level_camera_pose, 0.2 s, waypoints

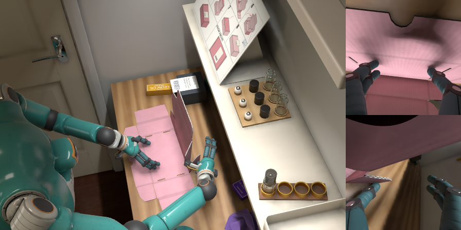R 29 1520 1004, 1 39 92, 39 -85 36, 100, tips 0 -59 145, 12 58 147, -12 58 147. L -184 1573 1041, 64 75 14, -28 6 96, 102, tips 0 60 145, 12 -59 146, -12 -58 147. Base. Camera 1595, -5 79 62, 100 6 0
R507880501501539592539415536100t500500500i500500500m500500500 L454893510564575514472506596102t500500500i500500500m500500500 B500500500

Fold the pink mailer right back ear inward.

R508881501501539592539415536100t500501500 L454897510562577515472504596099t500496501i500498501m500501500
